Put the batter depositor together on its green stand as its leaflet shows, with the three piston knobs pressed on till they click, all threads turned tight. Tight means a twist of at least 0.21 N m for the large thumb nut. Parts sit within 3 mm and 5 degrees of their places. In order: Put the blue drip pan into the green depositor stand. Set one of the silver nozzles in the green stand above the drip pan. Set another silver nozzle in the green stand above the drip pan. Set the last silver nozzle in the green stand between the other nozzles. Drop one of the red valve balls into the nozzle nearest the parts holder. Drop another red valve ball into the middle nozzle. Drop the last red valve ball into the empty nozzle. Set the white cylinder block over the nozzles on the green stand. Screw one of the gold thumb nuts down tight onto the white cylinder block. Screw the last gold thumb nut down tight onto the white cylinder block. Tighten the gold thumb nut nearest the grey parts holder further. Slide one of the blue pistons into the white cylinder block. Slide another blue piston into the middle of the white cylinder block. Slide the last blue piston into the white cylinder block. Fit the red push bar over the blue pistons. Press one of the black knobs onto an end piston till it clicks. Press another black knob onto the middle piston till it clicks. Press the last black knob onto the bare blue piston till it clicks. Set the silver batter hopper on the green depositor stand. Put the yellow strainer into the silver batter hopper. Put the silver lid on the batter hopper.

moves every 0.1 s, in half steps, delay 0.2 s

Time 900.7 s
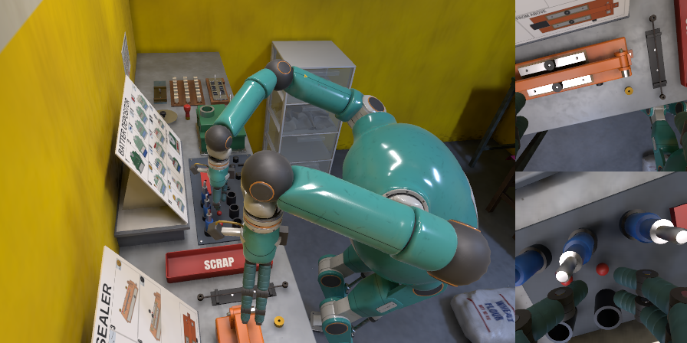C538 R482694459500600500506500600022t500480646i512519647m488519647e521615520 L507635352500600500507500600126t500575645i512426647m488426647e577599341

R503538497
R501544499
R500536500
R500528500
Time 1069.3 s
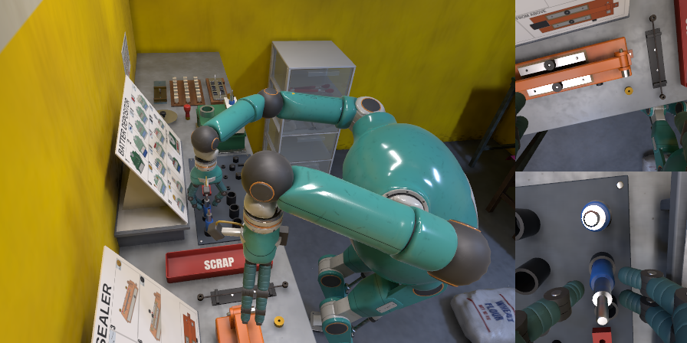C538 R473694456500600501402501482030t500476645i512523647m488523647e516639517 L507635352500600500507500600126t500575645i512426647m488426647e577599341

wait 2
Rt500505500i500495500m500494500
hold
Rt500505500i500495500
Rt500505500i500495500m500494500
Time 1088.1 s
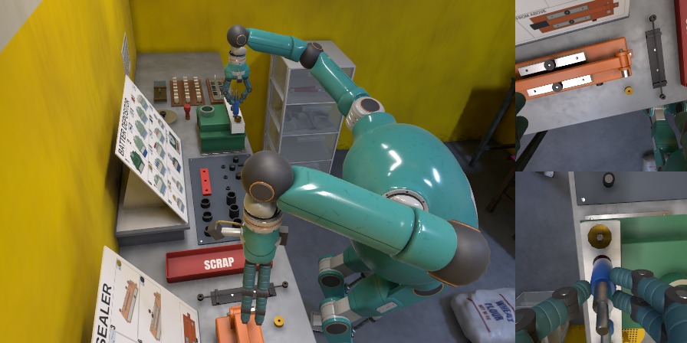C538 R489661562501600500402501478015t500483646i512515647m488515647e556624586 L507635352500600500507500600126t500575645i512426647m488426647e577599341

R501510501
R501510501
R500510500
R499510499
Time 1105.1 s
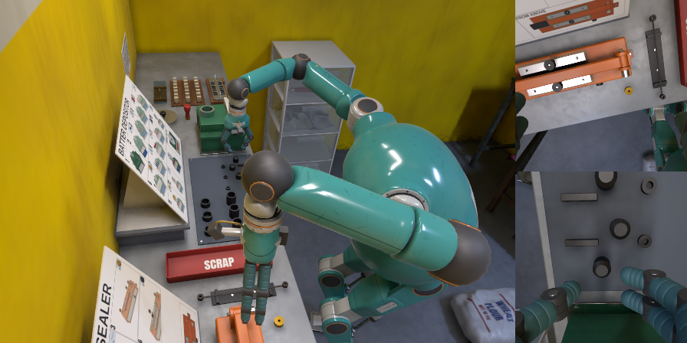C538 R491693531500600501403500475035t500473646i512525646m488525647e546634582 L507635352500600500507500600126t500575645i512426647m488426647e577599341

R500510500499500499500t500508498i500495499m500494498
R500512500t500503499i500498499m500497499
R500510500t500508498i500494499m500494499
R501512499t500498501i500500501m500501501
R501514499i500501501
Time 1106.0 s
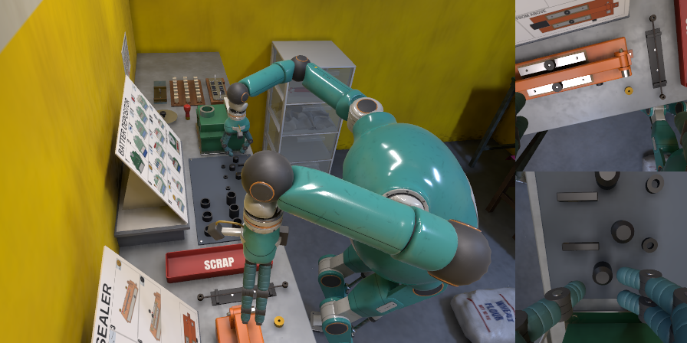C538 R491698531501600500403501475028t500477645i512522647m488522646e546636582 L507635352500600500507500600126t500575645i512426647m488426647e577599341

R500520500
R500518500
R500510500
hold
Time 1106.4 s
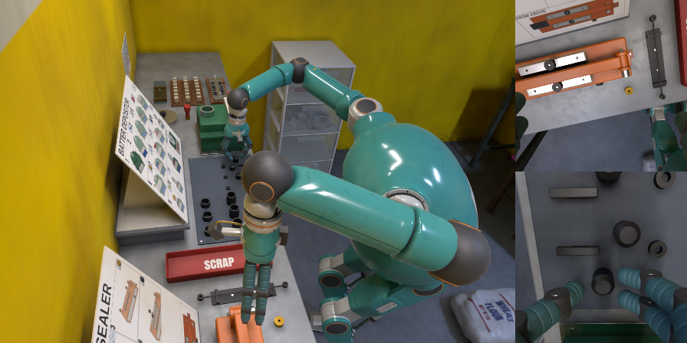C538 R491703531501600500403501475029t500477645i512522647m488522646e546638582 L507635352500600500507500600126t500575645i512426647m488426647e577599341

R500500500
hold
Rt500504500i500496500m500496500
Rt500505500i500495500m500495500
Ri500495500
Rt500505500i500495500m500495500
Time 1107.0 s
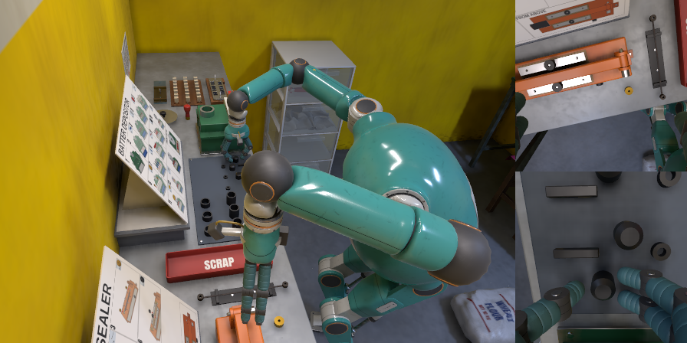C538 R491704531501600500403501475025t500478645i512521647m488521647e546638582 L507635352500600500507500600126t500575645i512426647m488426647e577599341

Rt500505500i500495500m500495500
Rt500505500i500495500m500495500
Rt500499500i500499500m500498500
Rt500511495i500491496m500492496
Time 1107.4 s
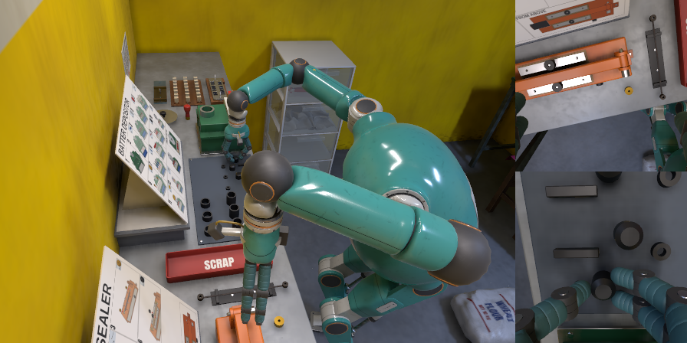C538 R491704531501600500403501475015t500483646i512516647m488515647e546638582 L507635352500600500507500600126t500575645i512426647m488426647e577599341

Rt500523488i500483492m500483492
Rt500531482i500476488m500477489
Rt500529484i500477489m500479490
hold
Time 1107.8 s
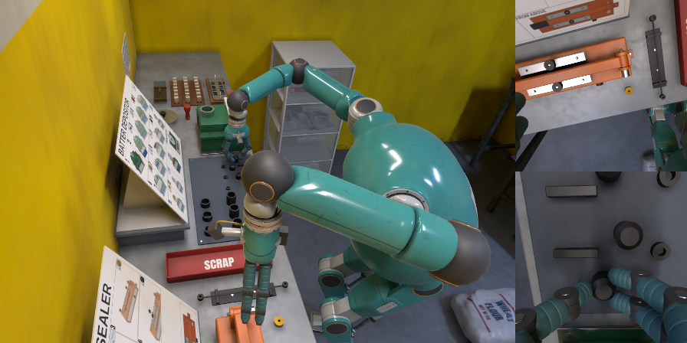C538 R491704531501600500403501475011t500486644i512514646m488513646e546638582 L507635352500600500507500600126t500575645i512426647m488426647e577599341

Rt500527485m500478490
Ri500476489
hold
R500496500
R500482500
R500466500
R500446503e507472502
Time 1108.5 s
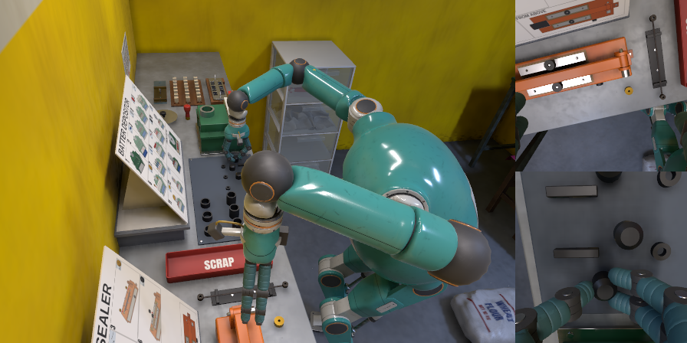C538 R491703531501600500403501475010t500487644i512514646m488513646e546638582 L507635352500600500507500600126t500575645i512426647m488426647e577599341

R498430507
R497410514
R496398525500502500500
R494390544
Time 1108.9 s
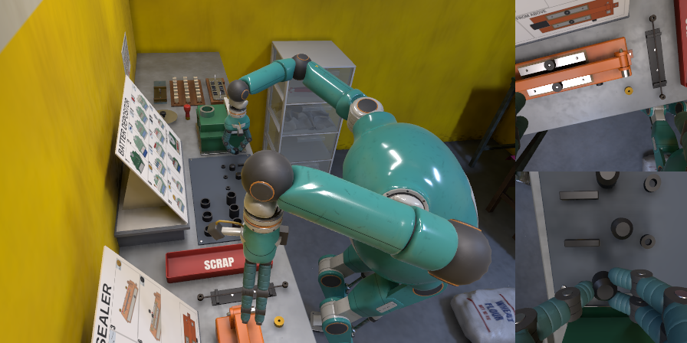C538 R491690532501600500403501475010t500487644i512514646m488513646e547632582 L507635352500600500507500600126t500575645i512426647m488426647e577599341

R492392562500502500500
R490402580500502500500
R488416596500502500500e521472505
R487432607500502500500e518478505
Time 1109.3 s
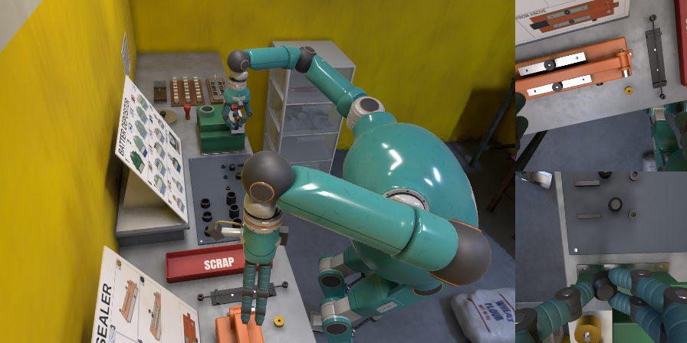C538 R490667543500600500403500476010t500487644i512514646m488513646e551625584 L507635352500600500507500600126t500575645i512426647m488426647e577599341

R487446613500502500500e514486503
R486460611e504490499
R486472606e496494496
R488484587e492496494
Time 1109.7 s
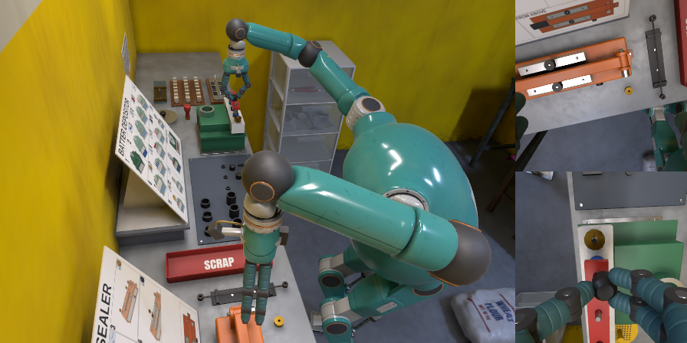C538 R486653567500600499403500477010t500487644i512514646m488513646e554621584 L507636352500600500507500600126t500575645i512426647m488426647e577599341

R489496570503502500500e490496493
R491508552
R494512535
R498512518
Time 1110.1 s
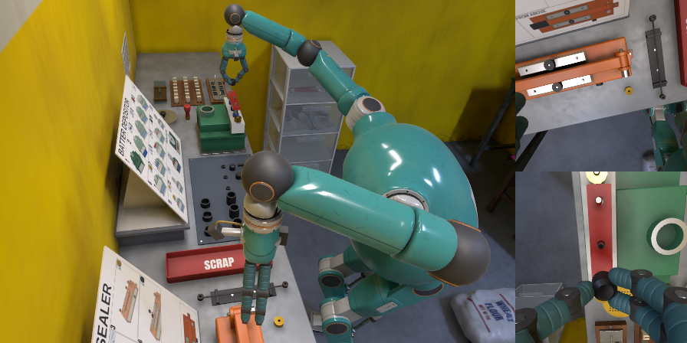C538 R484650585500600499402500478010t500487644i512514646m488513646e553621583 L507635352500600500507500600126t500575645i512426647m488426647e577599341

hold
hold
hold
R500500500500500503500
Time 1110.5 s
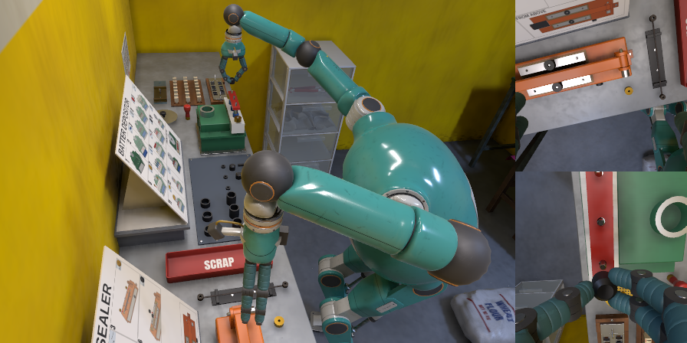C538 R483652588500600500402500478010t500487644i512514646m488513646e553621583 L507635352500600500507500600126t500575645i512426647m488426647e577599341

R501502499497500506500t500526486i500475488
R503506497497500508500
R503506497497500508500
R503506497497500506500
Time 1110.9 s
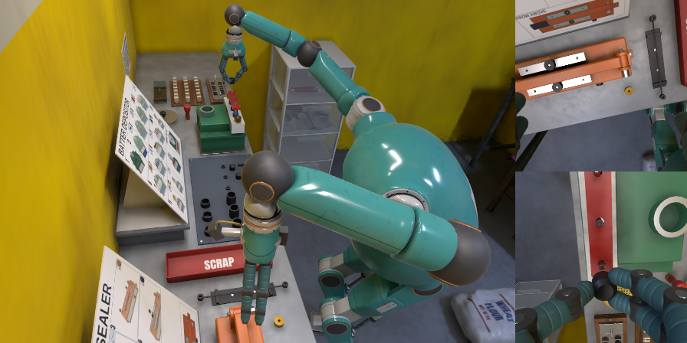C538 R483652588497600499402497478010t500487644i512514646m488513646e555622585 L507635352500600500507500600126t500575645i512426647m488426647e577599341

R501508499
R500510500
R500512500
R500512500
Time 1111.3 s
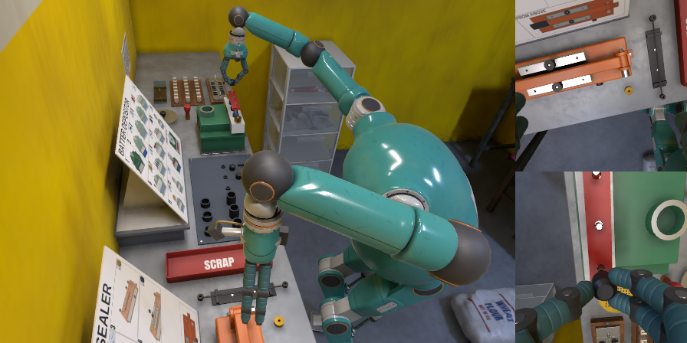C538 R484654587494600497403493478010t500486644i512514646m488513646e557623587 L507635352500600500507500600126t500575645i512426647m488426647e577599341

R500510500
R500510500
R500510500
R500510500
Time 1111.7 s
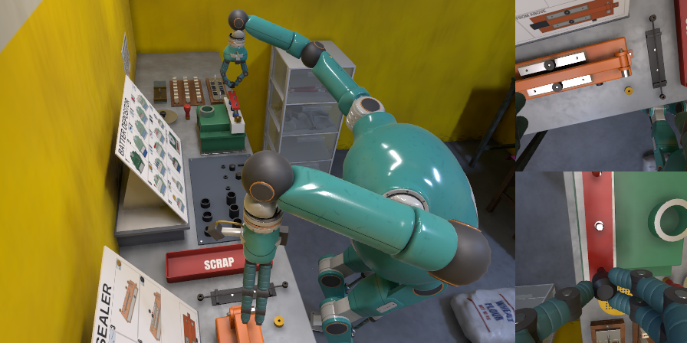C538 R484656587494600497403493478010t500486644i512514646m488513646e558624587 L507635352500600500507500600126t500575645i512426647m488426647e577599341

R500510500
R500510500
R500510500
R500510500
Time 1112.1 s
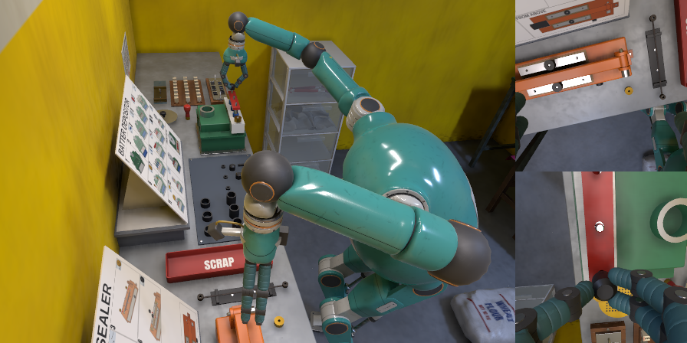C538 R484659587494600497403493478010t500486644i512514646m488513646e558624588 L507635352500600500507500600126t500575645i512426647m488426647e577599341

R500510500
R500510500
R500508500
R500506500
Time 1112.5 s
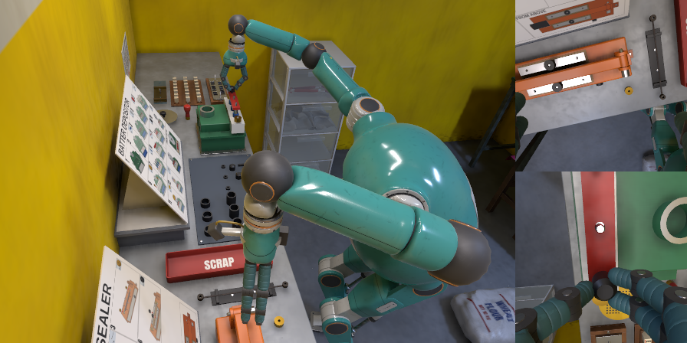C538 R484661587494600497403493478010t500486644i512514646m488513646e559625588 L507635352500600500507500600126t500575645i512426647m488426647e577599341

R500506500
hold
R500500500
hold
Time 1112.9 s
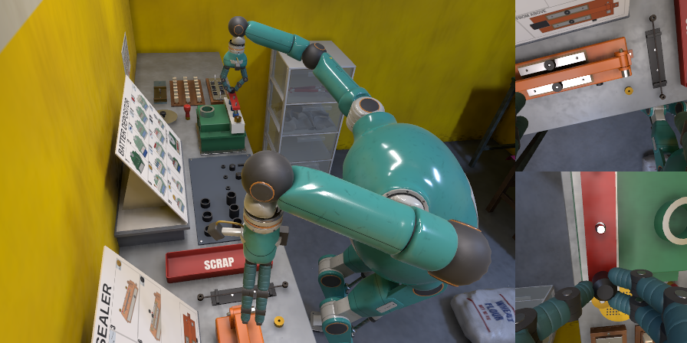C538 R484662587493600497403493479010t500487644i512514646m488513646e559625588 L507635352500600500507500600126t500575645i512426647m488426647e577599341

hold
hold
hold
hold
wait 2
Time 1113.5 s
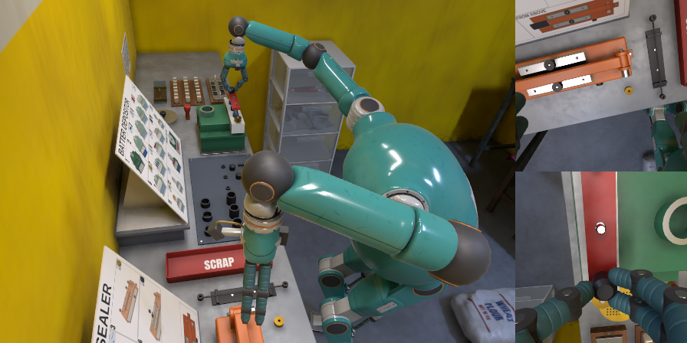C538 R484662587494600497403493478010t500486644i512514646m488513646e559625588 L507635352500600500507500600126t500575645i512426647m488426647e577599341

R499504501
R499508501
R500512500
R500516500
R499518501
R500520503
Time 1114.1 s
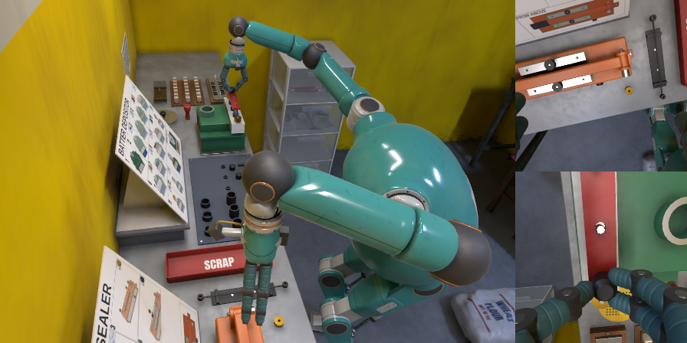C538 R484662587493600497403492478010t500487644i512514646m488513646e559626589 L507635352500600500507500600126t500575645i512426647m488426647e577599341

R500522503
R500524503
R500526503t500527485i500477490
R497502503500500497500
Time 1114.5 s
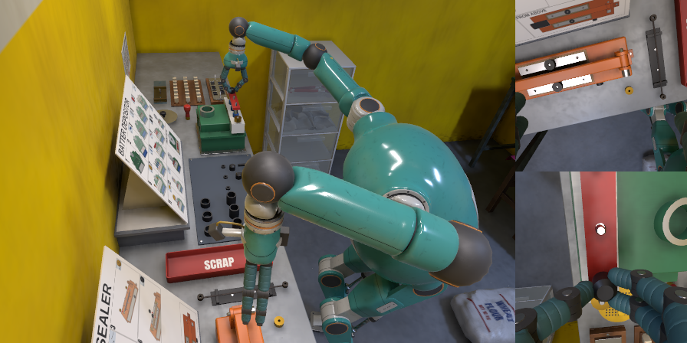C538 R484662587492600497403492478010t500487644i512514646m488513645e560626589 L507636352500600500507500600126t500575645i512426647m488426647e577599341

hold
R499504501500500500500
hold
hold
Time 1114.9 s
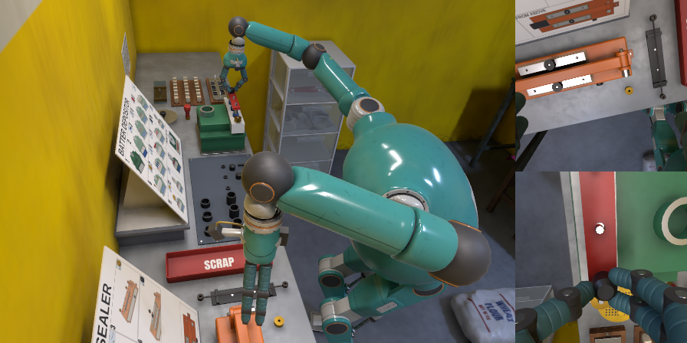C538 R483662587493600497403493478010t500487644i512514646m488513646e559626589 L507636352500600500507500600126t500575645i512426647m488426647e577599341

hold
Rt500514493i500488495m500489495
Rt500499500i500499500m500499500
Rt500499500i500501500m500501500
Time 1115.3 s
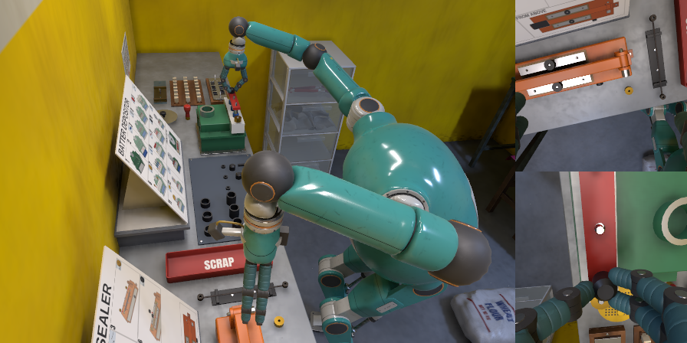C538 R483662587492600497403492478010t500487644i512515646m488513646e559626589 L507635352500600500507500600126t500575645i512426647m488426647e577599341

Rt500498500i500503500m500503500
Rt500498500i500504500m500504500
Rt500494500i500507500m500507500
Rt500492501i500506500m500507501
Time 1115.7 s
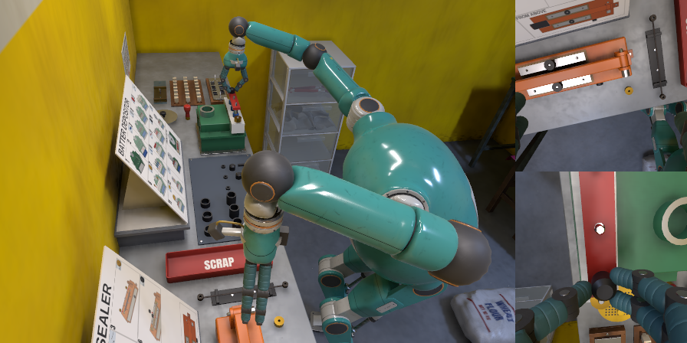C538 R483662587493600497403492478016t500484644i512517647m488515646e559626589 L507635352500600500507500600126t500575645i512426647m488426647e577599341

Rt500494501i500504500
Rt500498501i500501500m500502500
hold
hold
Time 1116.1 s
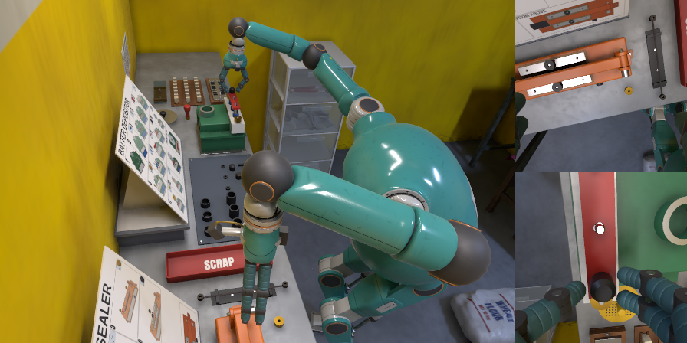C538 R483662587493600497403492478029t500477645i512523647m488522646e559626589 L507635352500600500507500600126t500575645i512426647m488426647e577599341

hold
R500488500t500499500
R500466500
R501450486501496499500
R501448463501490499500
R503466429501480499500
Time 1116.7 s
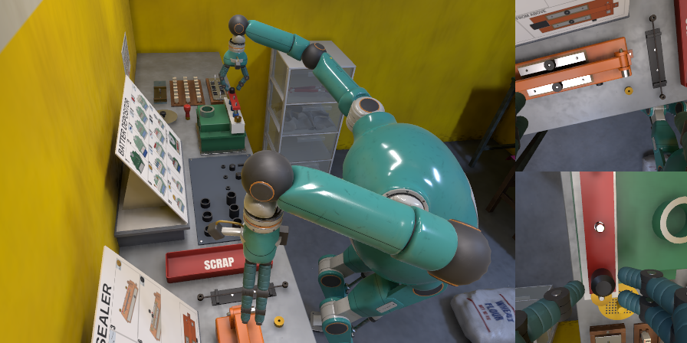C538 R483658587493600497403492478029t500476645i512523647m488522646e558624587 L507635352500600500507500600126t500575645i512426647m488426647e577599341

R506498397503466497500
R506522377503454497500e489502494
R507536374503448497500e482500489
R507544374503444497500
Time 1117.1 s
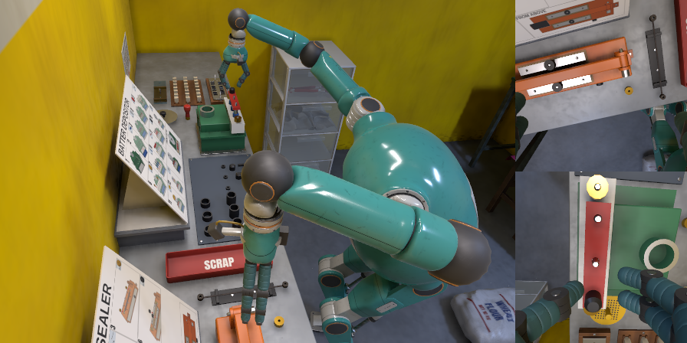C538 R485654566495600498411495455030t500476645i512523647m488522646e555623586 L507635352500600500507500600126t500575645i512426647m488426647e577599341

R506552377503440497500
R506562383502440496500
R506572388502442496500
R505578403502448496500
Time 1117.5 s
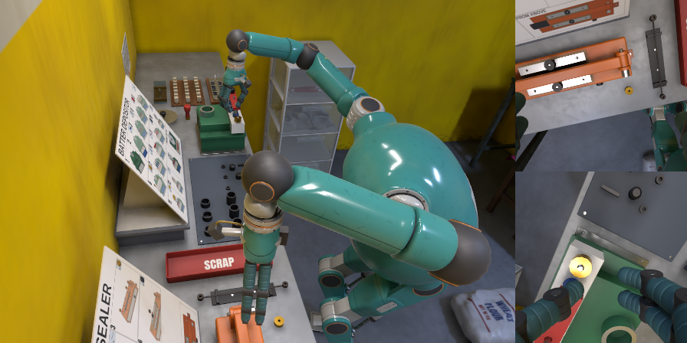C538 R487663543497600500434498425030t500476645i512523647m488522646e548626581 L507635352500600500507500600126t500575645i512426647m488426647e577599341

R506584421500454497500e464528476
R504582445500464497500
R501570466500474497500
R501558480500482500500
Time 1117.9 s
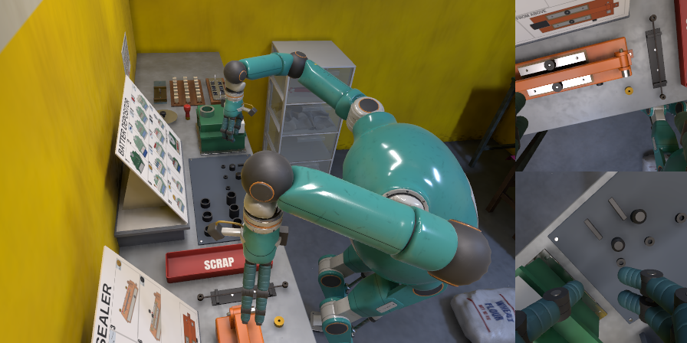C538 R488681523499600501467501406030t500476645i512523647m488522646e540632576 L507635352500600500507500600126t500575645i512426647m488426647e577599341

R500546492500486500500
R500532497500492500500
hold
hold
